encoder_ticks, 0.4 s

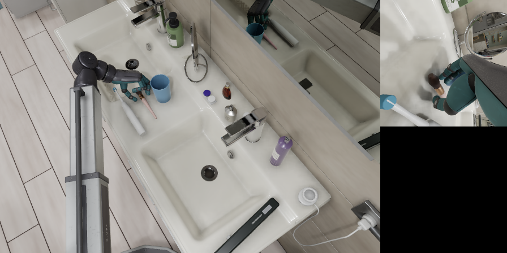R joints -14 96 258 130 101 -130, 765 22 19, -37 -35 -86, 60 -80 7, 37, tips 15 22 122, 24 74 123, 6 74 123, -9 32 78, -19 32 70. Torso joints 518. Camera 166 -280 985, 44 10 -89, 10 -99 -6
1893,3144,258,3527,3195,564,37,15,22,122,24,74,123,6,74,123,-9,32,78,-19,32,70,518

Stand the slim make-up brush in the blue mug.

1893,3141,258,3525,3195,568,38,15,22,122,24,74,123,6,74,123,-9,32,77,-17,33,70,518
